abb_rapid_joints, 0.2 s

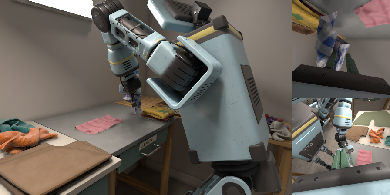R joints 121 29 -73 73 148 -92 114, 477 -58 1223, -48 70 -52, 82 57 -1, 3. L joints 149 8 -147 129 164 51 -31, 478 -22 1001, 63 -68 -38, 73 68 1, 30. Torso joints 434. Base. Camera -200 792 1192, 55 -81 -19, -82 -57 7
T_ROB_R: MoveAbsJ [121.5,28.7,-73.5,73.2,147.8,-92.3,114.2], vmax, fine, tool0;
T_ROB_R: g_MoveTo 2.6;
T_ROB_L: MoveAbsJ [149.3,8.0,-146.8,128.5,163.5,50.8,-31.4], vmax, fine, tool0;
T_ROB_L: g_MoveTo 29.8;
Set_torso [434.2];
Set_base [0.0,0.0,0.0];

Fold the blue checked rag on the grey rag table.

T_ROB_R: MoveAbsJ [121.5,28.7,-73.5,73.2,147.8,-92.4,114.1], vmax, fine, tool0;
T_ROB_R: g_MoveTo 3.2;
T_ROB_L: MoveAbsJ [146.9,8.1,-146.8,128.7,163.6,53.6,-32.5], vmax, fine, tool0;
Set_base [0.2,-0.1,0.0];
